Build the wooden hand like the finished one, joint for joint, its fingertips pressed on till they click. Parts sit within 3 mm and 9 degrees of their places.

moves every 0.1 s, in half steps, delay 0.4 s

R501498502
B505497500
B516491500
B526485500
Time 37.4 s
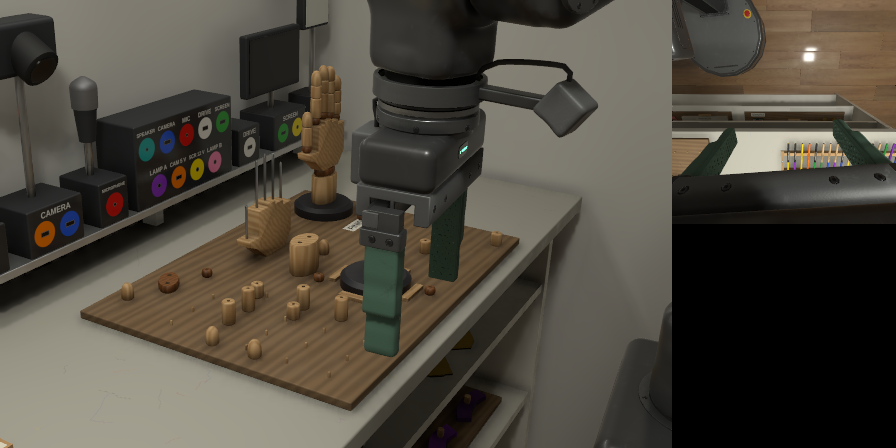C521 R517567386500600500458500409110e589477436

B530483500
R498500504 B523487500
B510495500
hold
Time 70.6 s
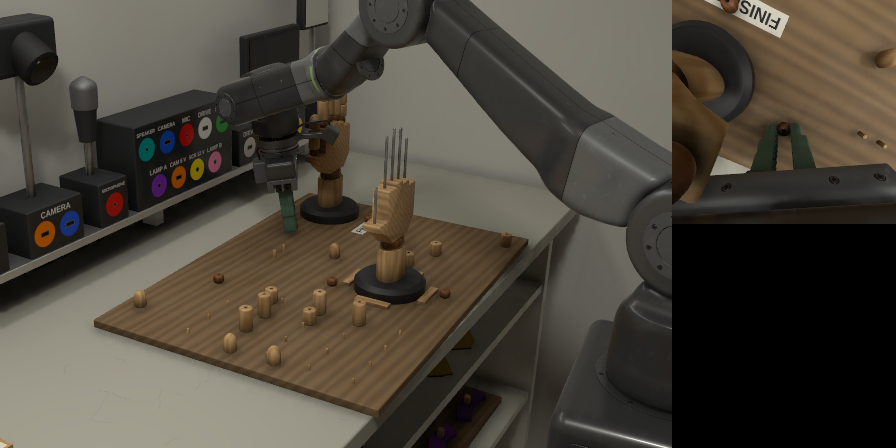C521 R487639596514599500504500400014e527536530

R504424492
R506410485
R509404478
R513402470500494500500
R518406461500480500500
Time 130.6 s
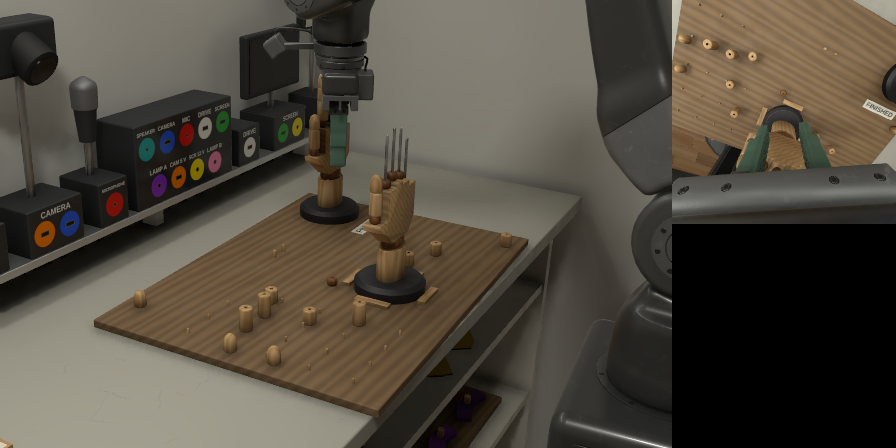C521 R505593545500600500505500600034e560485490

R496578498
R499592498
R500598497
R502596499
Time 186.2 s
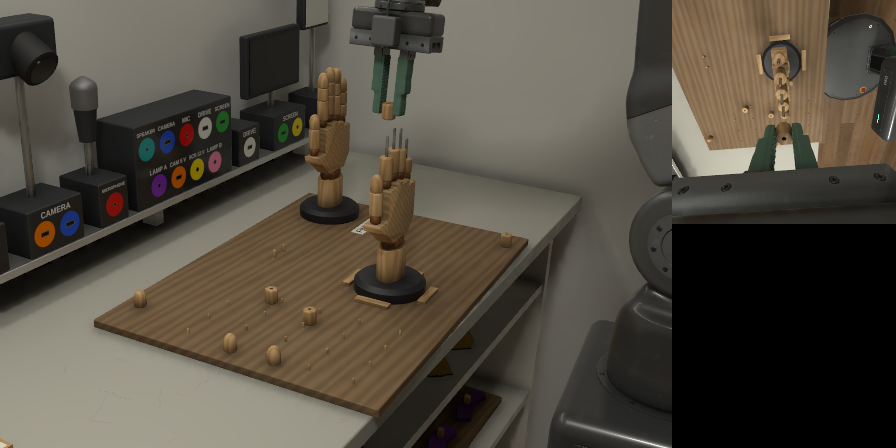C521 R521573536494599488588500453017e580477479

R502524499
R502526499
R503524498
R502528499
R502534499
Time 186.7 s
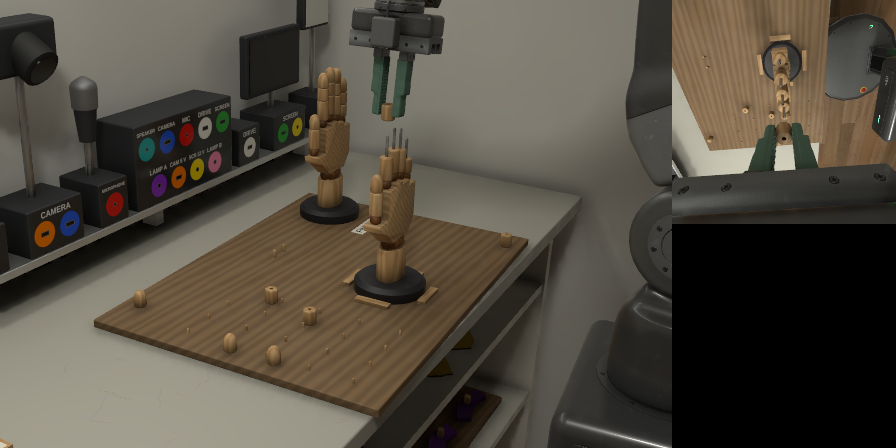C521 R521575536494599488588500453017e579477480

R502532499
R502522499
R502512499
hold
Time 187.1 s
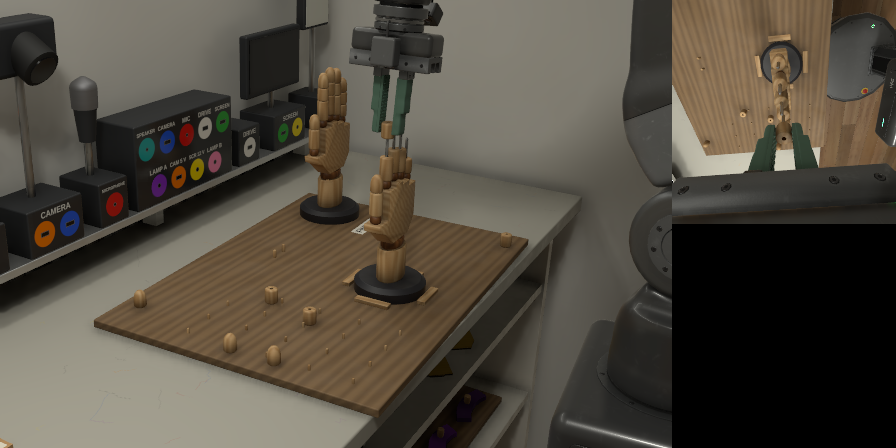C521 R521581536494599488588500453017e577478482

hold
hold
R500498497500500500517
hold
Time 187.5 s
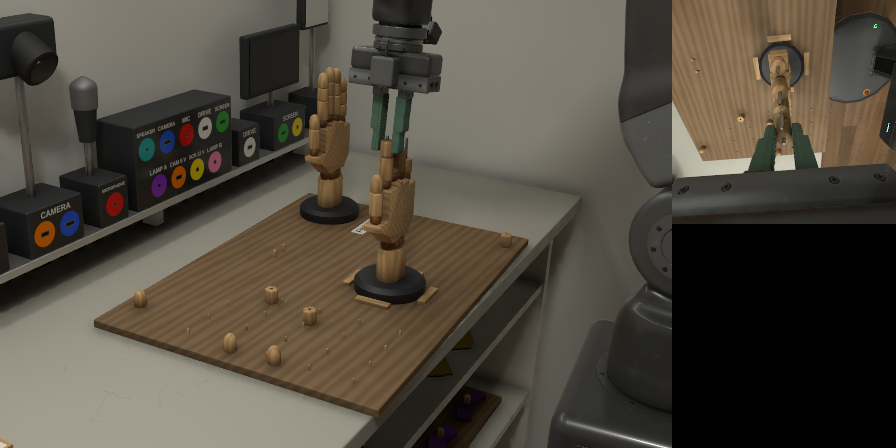C521 R521586536494599488588500453017e576478483

hold
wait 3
R502492499
R502476499
R496464495
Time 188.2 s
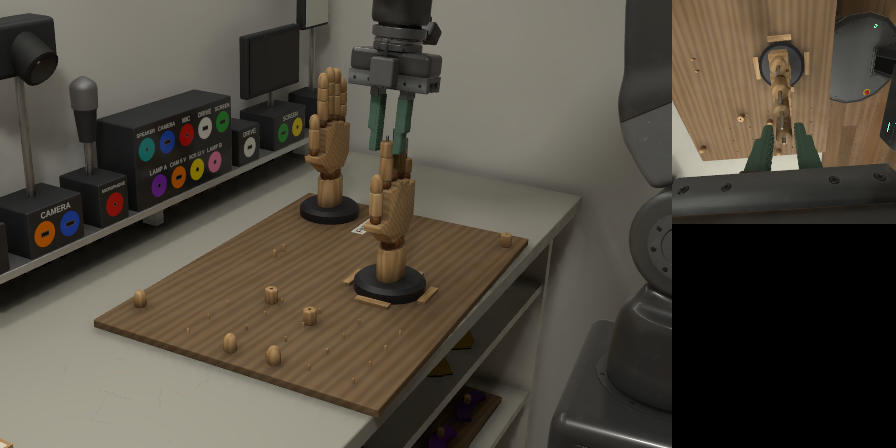C521 R521586536494599488588500453034e576478483

R490460490
R481476482
R471508472503500500500
R461538465506500498500
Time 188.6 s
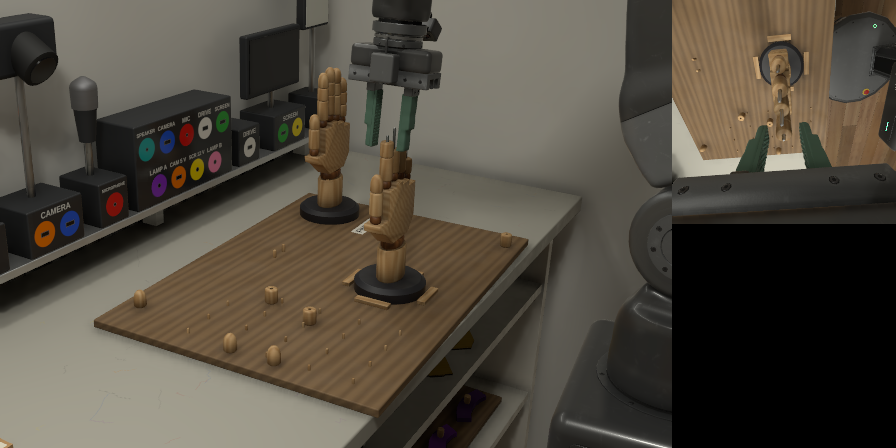C521 R521582536494599488588500453034e577478482

R455560461505500496500
R455574461505500496500
R457578463508500497500
R459580463508500497500
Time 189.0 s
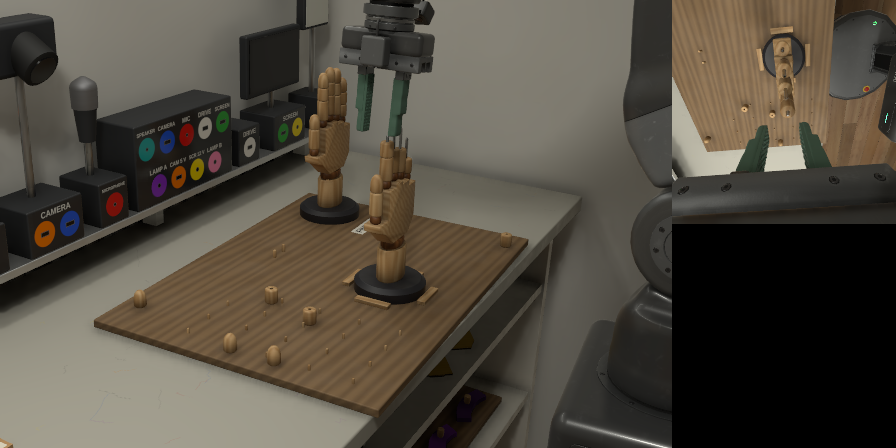C521 R515581531494599489588500453034e575478480

R465582467506500498500
R468586471506500498500
R473588475506500498500
R480586480504500499500
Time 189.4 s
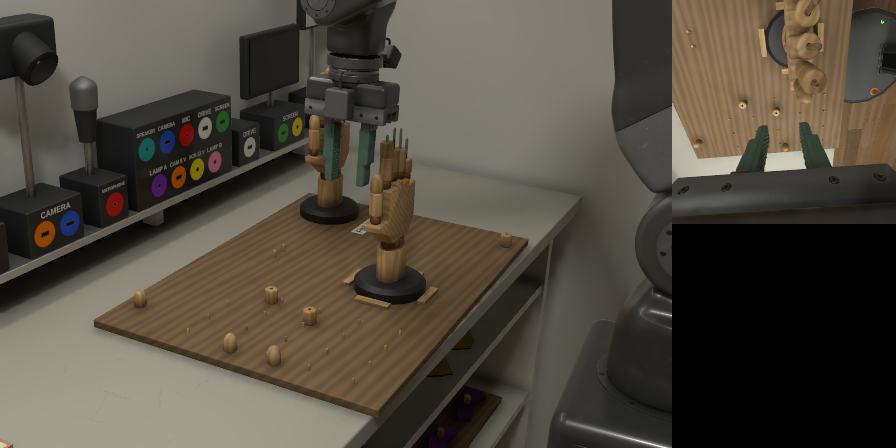C521 R505597523497600494588500453034e562482481

R488580487504500499500
R494566492
R498544497
R502524499
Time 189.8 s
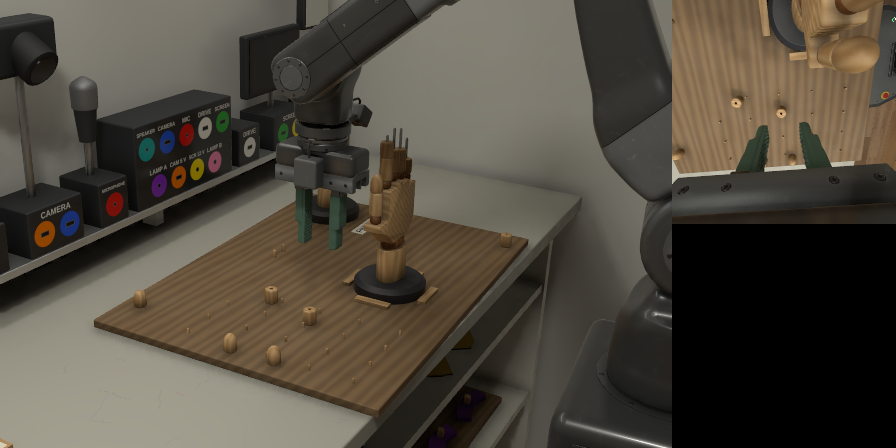C521 R498617517500600499588499453034e547490483

R502508499
hold
hold
hold
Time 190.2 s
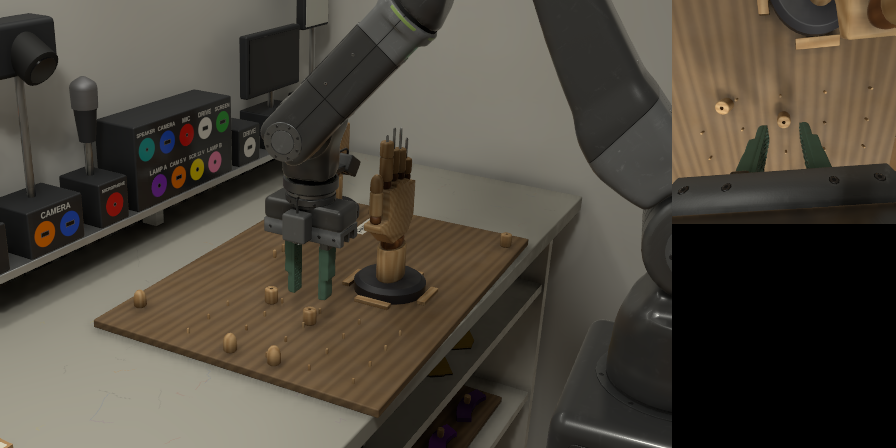C521 R497630516500600500588500453034e539495485

R503516500
R503532500
R502534499
R502526499
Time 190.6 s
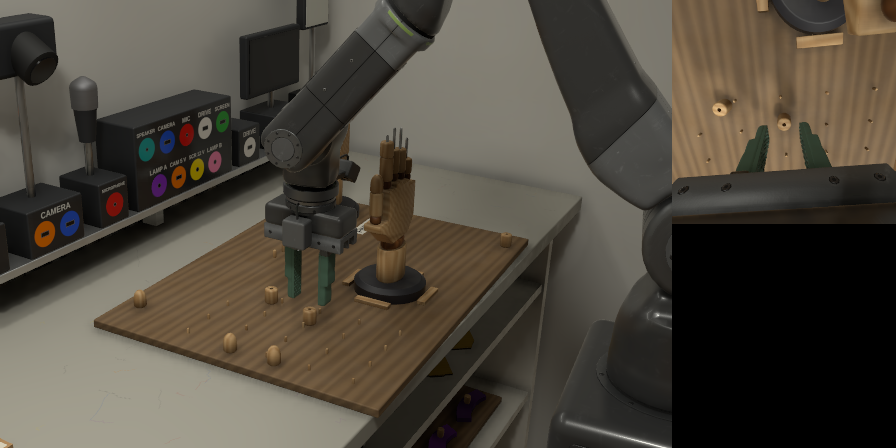C521 R497631515500600500588500453034e538495485

R503514500
R503504500
hold
hold
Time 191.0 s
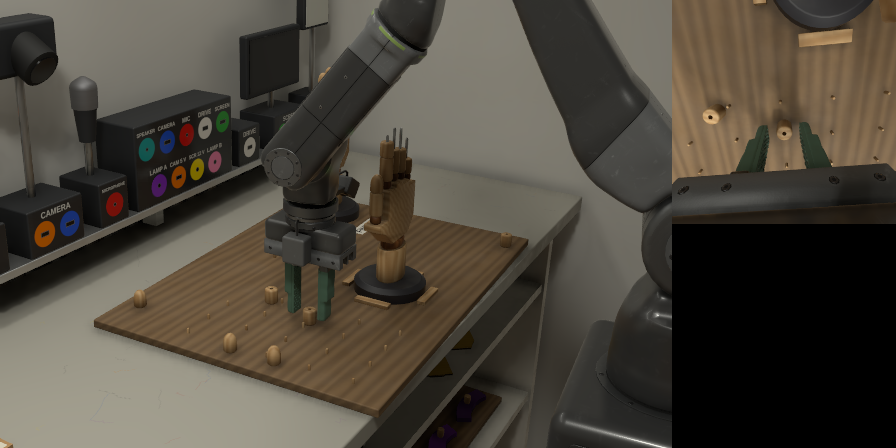C521 R497637516500600500588500453034e534499486

R502498499500500500466
hold
hold
hold
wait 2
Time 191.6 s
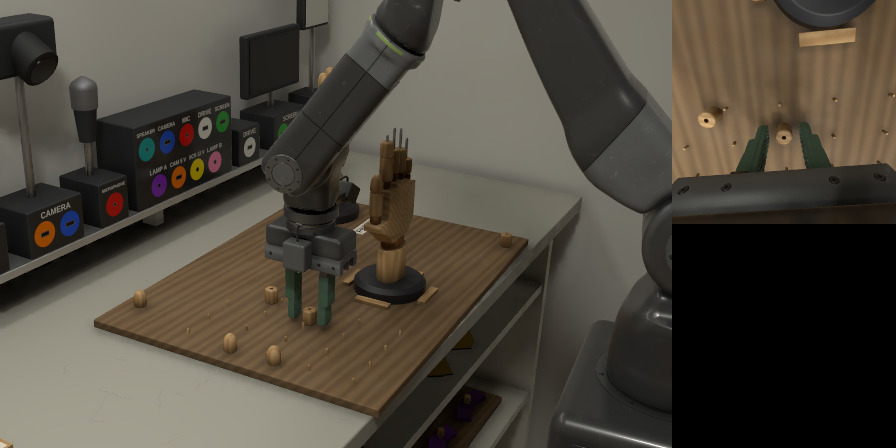C521 R497638516500600500588500453034e533499486

R502490499
R502472499
R503446500
R505422504
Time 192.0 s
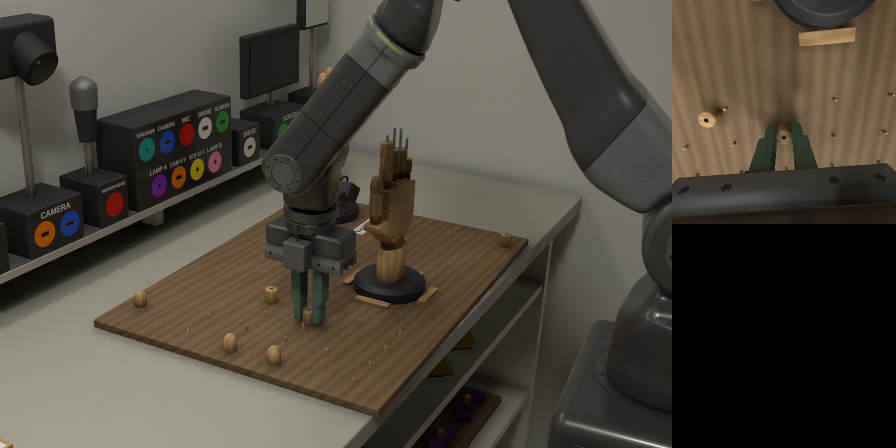C521 R497638516500600500588500453016e533499486

R510406507
R514398512
R521396517
R527400522
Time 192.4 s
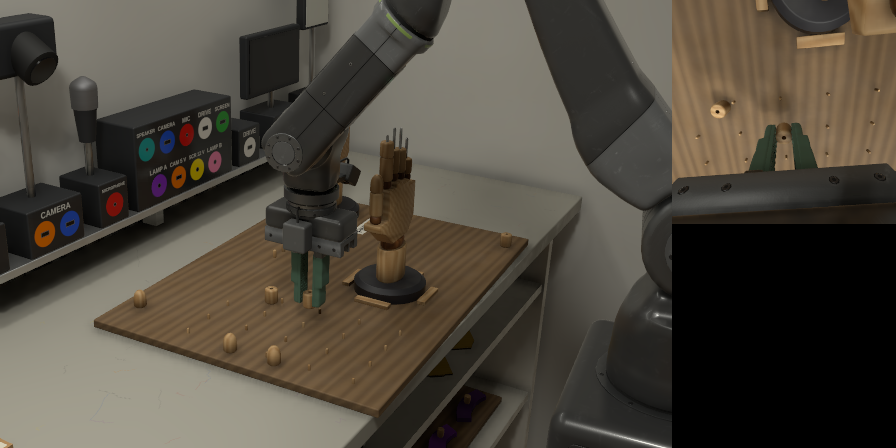C521 R497627516500600500588500453016e541493484

R531402527
R535406533
R542410539
R547414542
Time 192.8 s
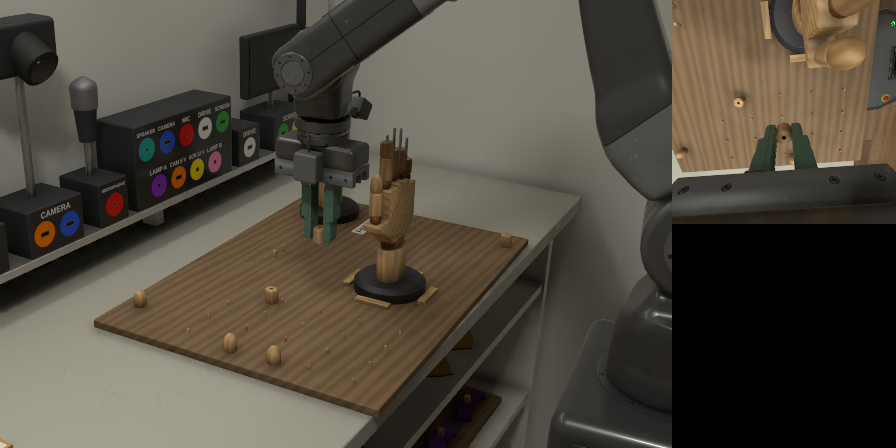C521 R501604520500600500588500453016e558484481

R550420545
R555424549
R552436548
R547452542
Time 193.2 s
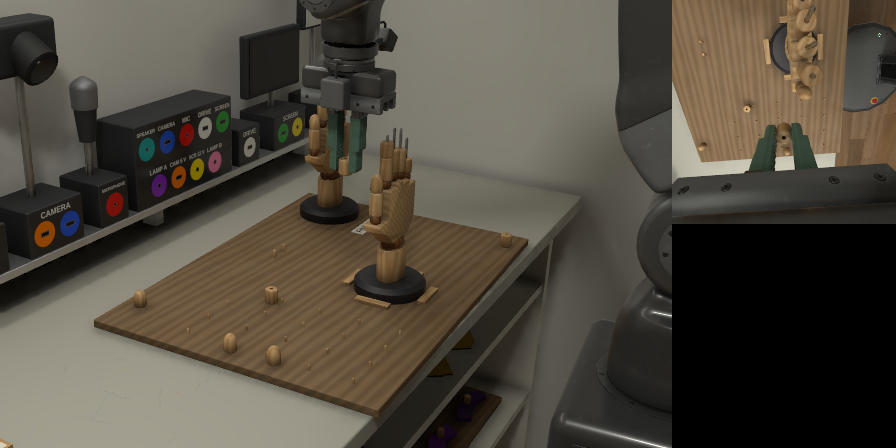C521 R510584528500600500588500453016e573478478

R533476530
R518502517
R508512507
hold
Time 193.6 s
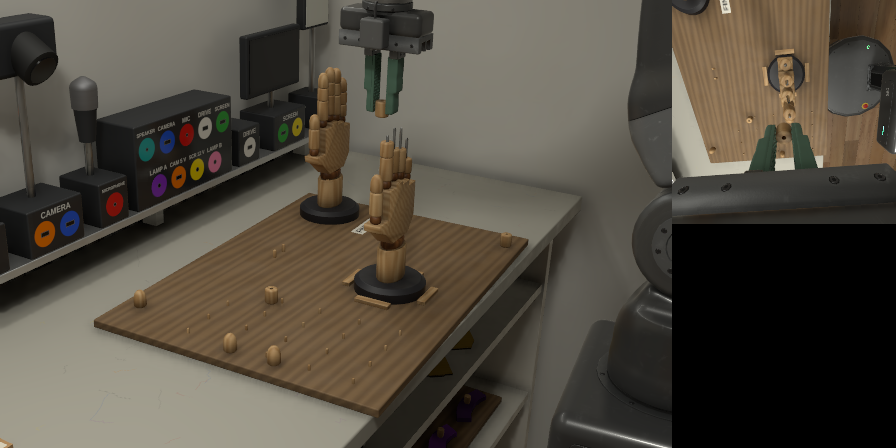C521 R521570539500600500588500453016e581476477

hold
hold
R500514497
R500530497
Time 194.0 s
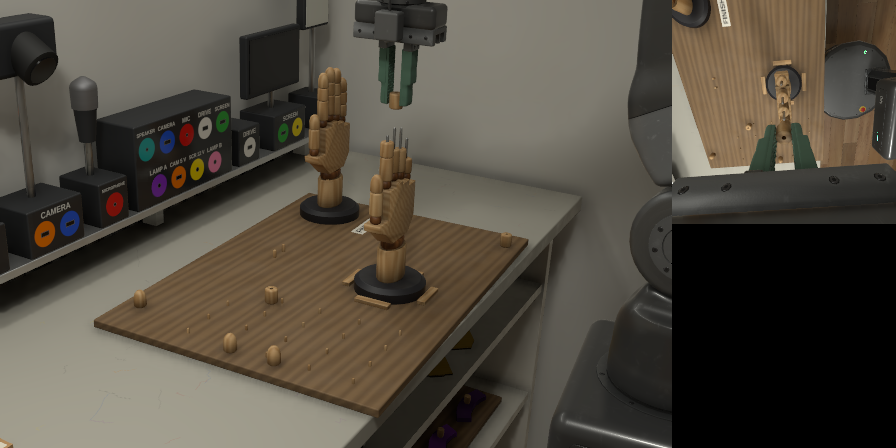C521 R524571541500600500588500453016e581477478

R499532498
R500526500
R502528499
R502532499
R502532499
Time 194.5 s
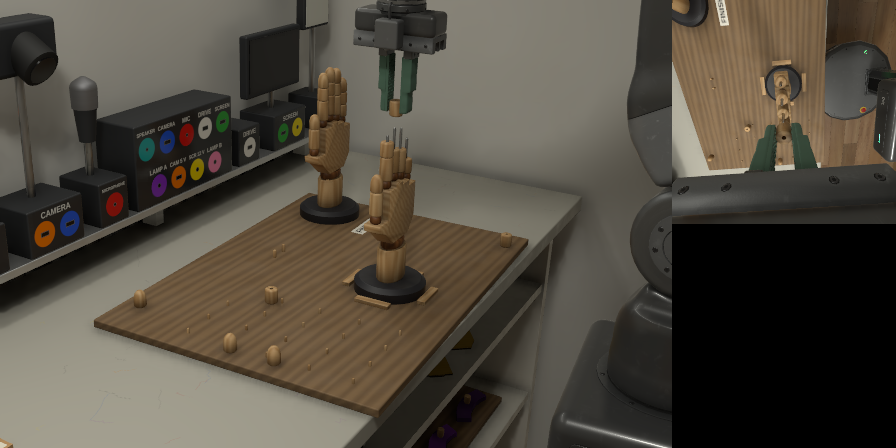C521 R524575541500600500588500453016e580477479

R502526499
R502512499
hold
hold
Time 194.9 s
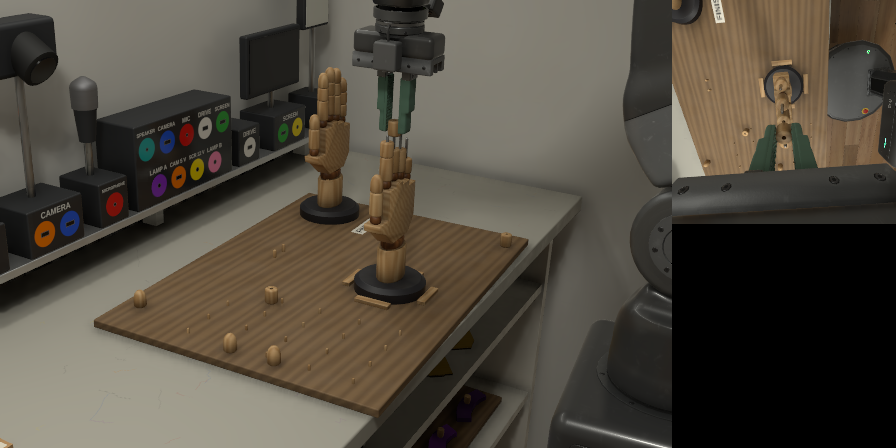C521 R524582541500600500588500453016e577478481

R502500499500500500518
hold
hold
hold
